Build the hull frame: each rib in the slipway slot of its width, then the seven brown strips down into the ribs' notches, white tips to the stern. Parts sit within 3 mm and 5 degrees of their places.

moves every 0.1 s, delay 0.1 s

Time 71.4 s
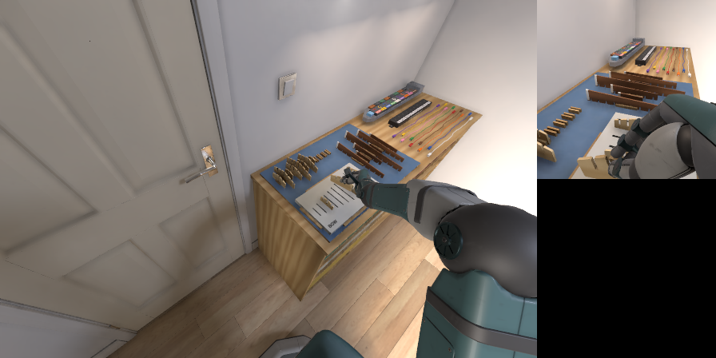C549 R575654386460575552578499562000t515539624i521554625m504555625e564556276 E552549

R507520498
R506517499499500499500
R503512499
R501507499
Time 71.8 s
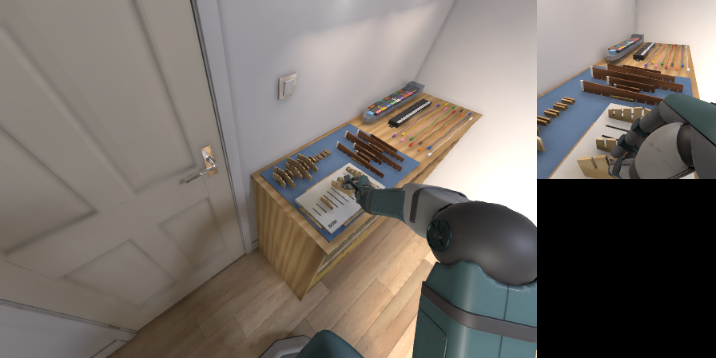C549 R577661385461577551578499562000t515539624i521554625m504555625e565559278 E552549

R500506499
R500506499
R500504498
R500502497
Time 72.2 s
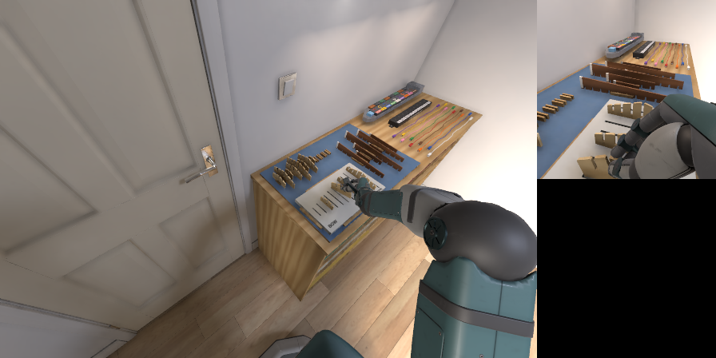C549 R577664385461577551578499562000t515539624i521554625m504555625e565561280 E552549

R500500496
R500500496
R500501496
R500502497
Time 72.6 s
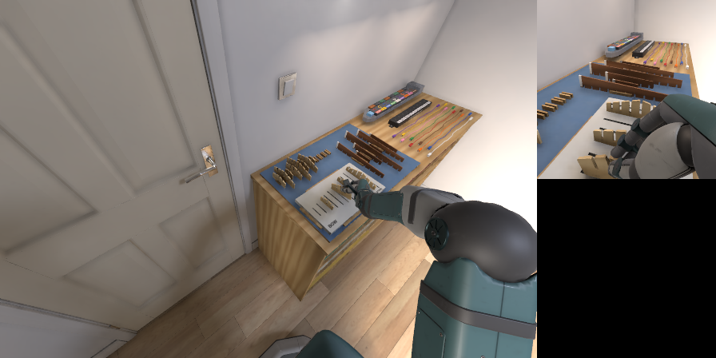C549 R577664383461577551578499562000t515539624i521554625m504555625e565560279 E552549

hold
R500501499
hold
hold
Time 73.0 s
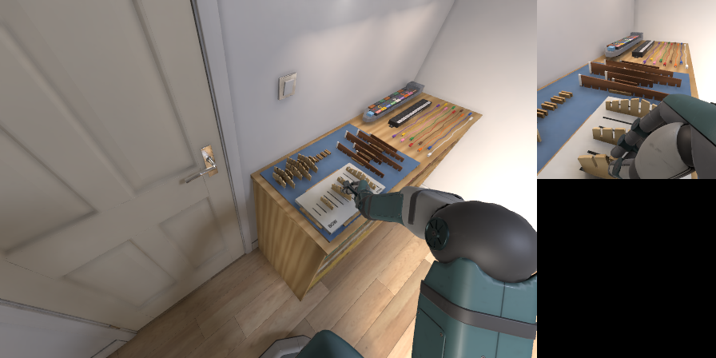C549 R577665383461577551578499562000t515539624i521554625m504555625e565560279 E552549

hold
hold
hold
R499500500
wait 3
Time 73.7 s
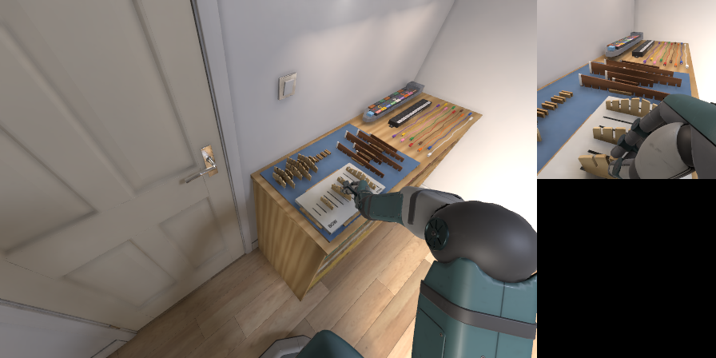C549 R577665383461577551578499562000t515539624i521554625m504555625e565560279 E552549

R498502504
R496503508501500501500
R497504507
R500504502500500500500
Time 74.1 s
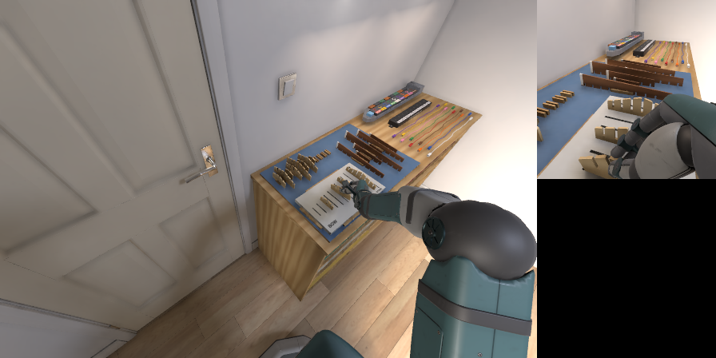C549 R576665385460576551578499562000t515539624i521554625m504555625e565562281 E552549

R503506498
R504508498499500499500
R504509497
R504508497499500499500
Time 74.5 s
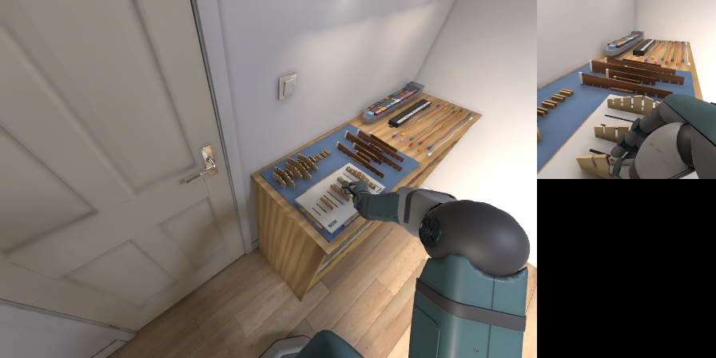C549 R577668384461577551578499562000t515539624i521554625m504555625e566563282 E552549

R502505498
hold
hold
Rt501504499i500498499m500498499
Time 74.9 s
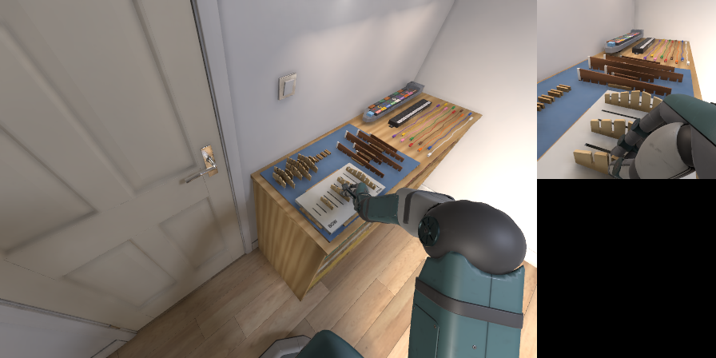C549 R578669384461577550578499563000t515539624i521554625m504555625e566564282 E552549

R501500500t500499500i500499500m500499500
R501499500t500498500i500502500m500502500
R500498500t500497500i500503500m500504500
R501495499
R501491498i500502500m500502500
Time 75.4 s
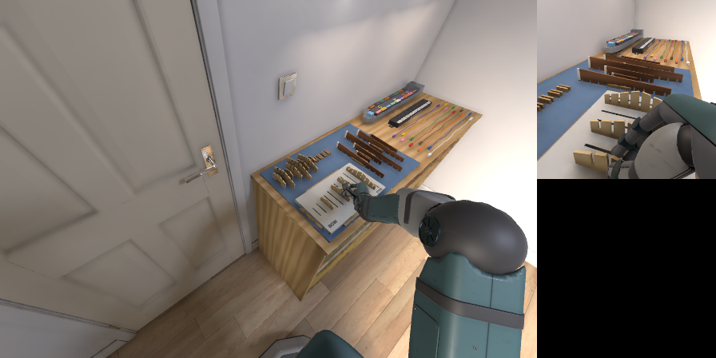C549 R578669383461577550578499562006t515536625i521557625m504558625e566563281 E552549

R502483497
R499477496t500496500i500504500m500503500
R485478499501499502500
R468484502501498505500t500497500
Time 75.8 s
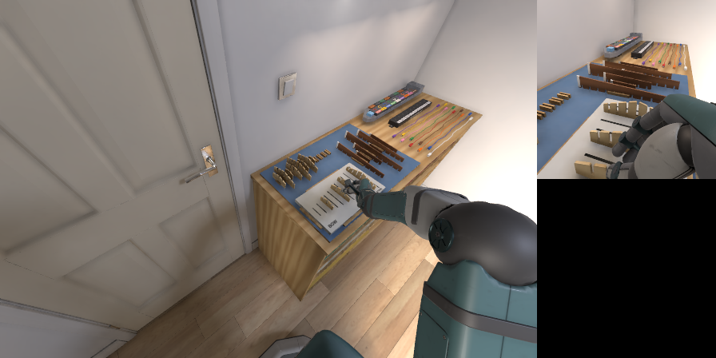C549 R578662382461577550578498562010t515534625i521559625m504560625e565559278 E552549

R454492506502497507500
R448497508503497507500
R445501508504496508500
R444501508503496508500
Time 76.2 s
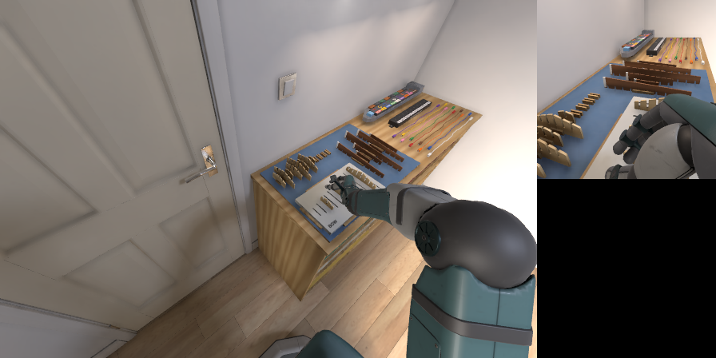C549 R559659384452572551576504565014t515532625i522561625m504561625e559557277 E552549

R443501508503496508500
R444502509503496508500
R447504513503496508500
R451505516503496507500
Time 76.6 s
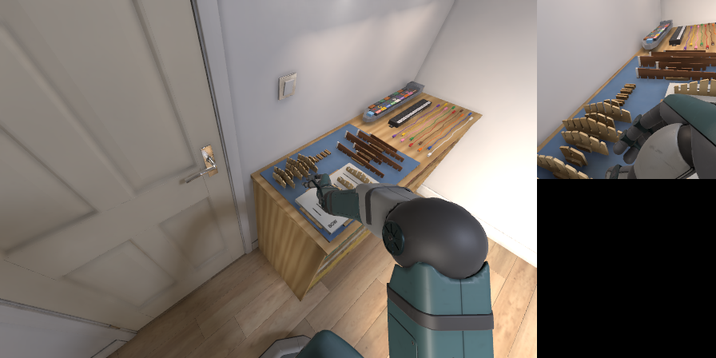C549 R533659389441563551571510570014t515532625i522561625m504561625e549561281 E552549

R460507519502497505500
R470508519501498503500
R481507516501498502500
R488505512
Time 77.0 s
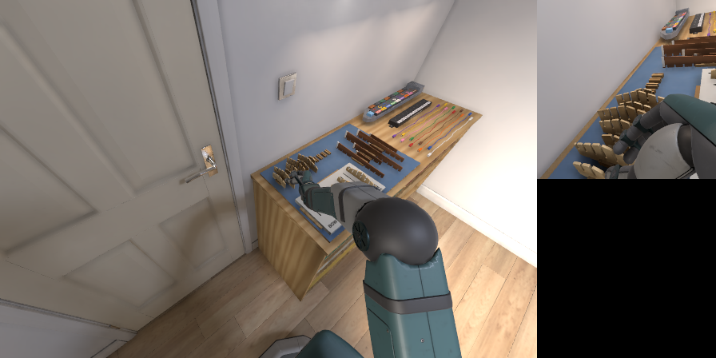C549 R520662396436558549567512573014t515532625i522561625m504561625e544568286 E552549

R495502507
hold
R500499500
hold
hold
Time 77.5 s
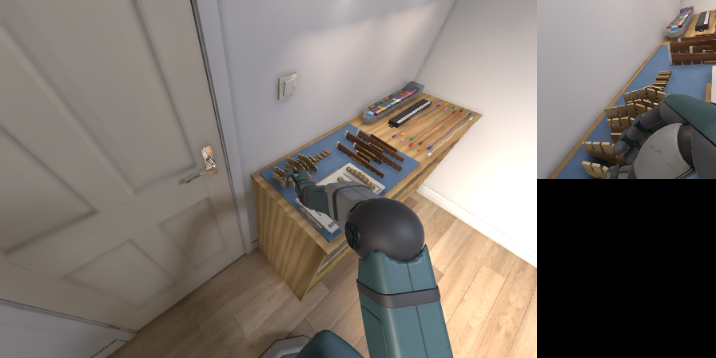C549 R518663398435558550567512573014t515532625i522561625m504561625e543570287 E552549

hold
B503500500
B513500500
B528500499
B543500497
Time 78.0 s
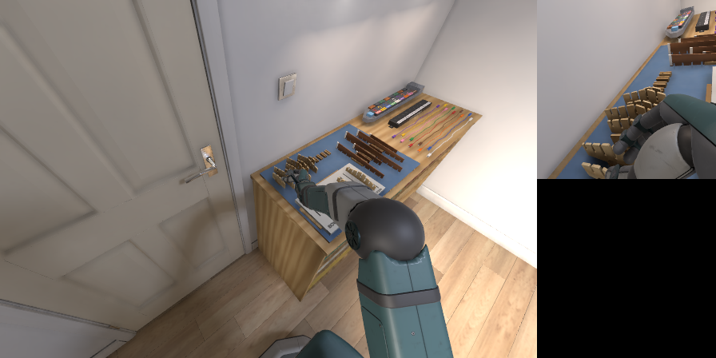C549 R519662398435558550567512573014t515532625i522561625m504561625e545569289 E552549

B553500495
B560499495
B563499495
B563500497
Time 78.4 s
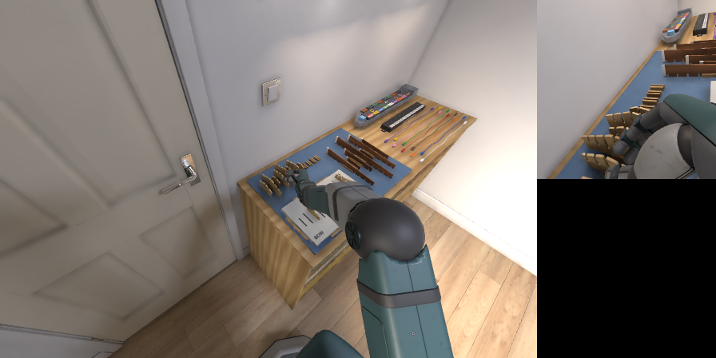C549 R518663398435558550567512573014t515532625i522561625m504561625e543569287 E552549

B557500499
B548500498
B536500497
B522500499
